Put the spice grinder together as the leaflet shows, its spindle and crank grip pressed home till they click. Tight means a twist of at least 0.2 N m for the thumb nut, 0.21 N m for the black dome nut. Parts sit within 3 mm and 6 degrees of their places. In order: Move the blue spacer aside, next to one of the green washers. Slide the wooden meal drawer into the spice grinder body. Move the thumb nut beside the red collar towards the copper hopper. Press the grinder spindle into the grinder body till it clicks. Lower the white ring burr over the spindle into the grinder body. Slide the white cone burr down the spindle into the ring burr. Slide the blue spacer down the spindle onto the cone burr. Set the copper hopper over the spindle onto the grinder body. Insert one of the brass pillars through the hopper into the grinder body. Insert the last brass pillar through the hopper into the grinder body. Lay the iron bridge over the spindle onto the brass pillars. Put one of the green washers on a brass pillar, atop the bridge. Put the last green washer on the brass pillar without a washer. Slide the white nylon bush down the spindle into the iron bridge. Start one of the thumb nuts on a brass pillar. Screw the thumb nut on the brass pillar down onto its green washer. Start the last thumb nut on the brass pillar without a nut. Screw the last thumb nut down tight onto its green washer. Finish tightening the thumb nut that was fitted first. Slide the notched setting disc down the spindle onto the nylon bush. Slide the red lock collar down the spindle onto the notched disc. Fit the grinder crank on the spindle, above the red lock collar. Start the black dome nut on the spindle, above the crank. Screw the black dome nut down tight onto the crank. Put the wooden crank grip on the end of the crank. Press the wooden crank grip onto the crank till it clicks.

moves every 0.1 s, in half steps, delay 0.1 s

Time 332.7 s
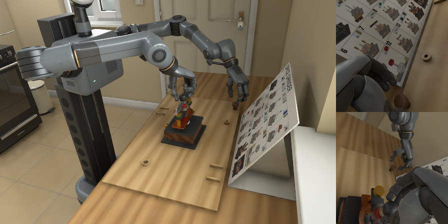C531 R504600448501600499568500574029t517524624i526569624m506569624r487540566e404559420 L564631491500600501452499588041t516482624i526424625m506424625r487460566e507570588

R503502500503382503500e612534552
R501502501501382501500e616510573
R501500501500390503500
R499498501500430503500
R497500503500474503500
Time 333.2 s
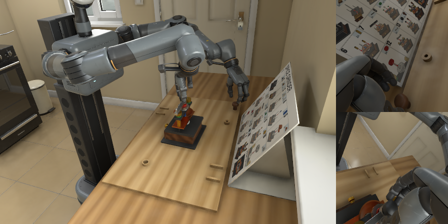C531 R505600447502600500479500598029t517524624i526569624m506569624r487540566e427563434 L564631491500600501452499588041t516482624i526424625m506424625r487460566e507570588

hold
R496500499499500501500
Rt500504499i500498500m500498500
R500500500499508501500t500506499i500496500m500496500
R499500499499522501500t500505500m500496500
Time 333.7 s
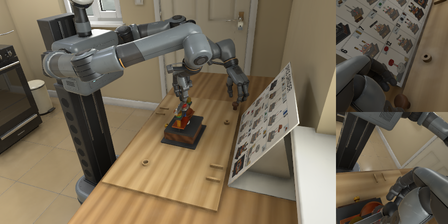C531 R505600447501600500468500595026t517526623i525568624m506568624r487540566e430564436 L564631491500600501452499588041t516482624i526424625m506424625r487460566e507570588

R497502497500556500500t500501500i500500501m500499500e446492452
R496502499500590500500t501512497i500496499m500495498r500500498
R493500499500608500500t503522493i499490497m500491496r500500497
R494500500501612499500t503522492i499489496m500489495e391470446
R499500501501610499500t503520494i499489497m500487496r500500497
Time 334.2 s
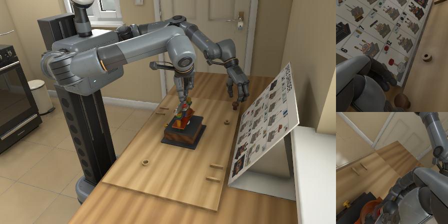C531 R504601447500600499536501593019t516531623i525566624m506567624r487540564e409559422 L564631491500600501452499588041t516482624i526424625m506424625r487460566e507570588

R499498501501608499500t502517495i499490497m500488496r500500497
R499498501500598497500r500500497e434434502
R499498501500588497500t502515495i499491497m500490496r500500497e452412523
R499498499501584499500t502513496i499493498m500491497e470420530
R499498499500584500500t501512496r500501497
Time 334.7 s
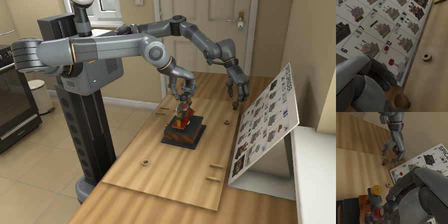C531 R504601448500600500596500529019t517531623i525566624m506567624r487540560e394542424 L564631491500600501452499588041t516482624i526424625m506424625r487460566e507570588

R499498499499584499500t501511497
R499500499499590499500
R499500499499600499500r500501499e537464537
R500498497497610500500
R500498497497614500500e572468558
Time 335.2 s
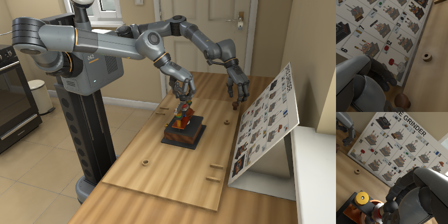C531 R505601449500600501590500457020t517530623i525567624m506567624r487541557e397535429 L564631491500600501452499588041t516482624i526424625m506424625r487460566e507570588

R500498497497612500500
R499498496497612500500e585486570
R499498496499612501500m500493497r500501500
R499498496499610501500i500494499m500494498e583506576
R499498499499584501500t500513496m500495498
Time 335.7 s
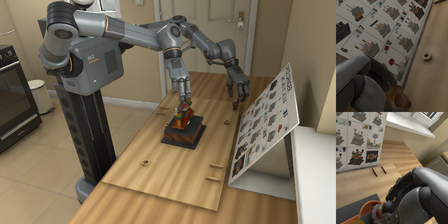C531 R505601448501600501498501400020t518529623i525565624m506565624r486542557e422531450 L565631491500600501452499588041t516482624i526424625m506424625r487460566e507570588

R497496500497542500500i500495499
Rt500512497
Rt500511497i500495499m500495498
hold
Rt500506498i500498499m500498499
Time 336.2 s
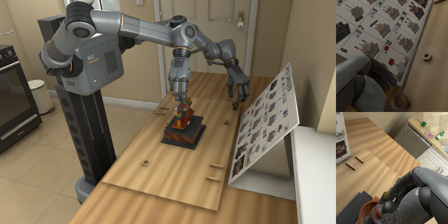C531 R506601448501600500469500405020t517529623i525566625m506565624r486543557e426532454 L565631491500600501452499588041t516482624i526424625m506424625r487460566e507570588

R497496497t500501500i500500499m500500501
Rt500499500i500501500m500501500
R497494500t500499500i500502500m500502500
R499482499500496500500
R500462497500492500500
R496454493500478500500
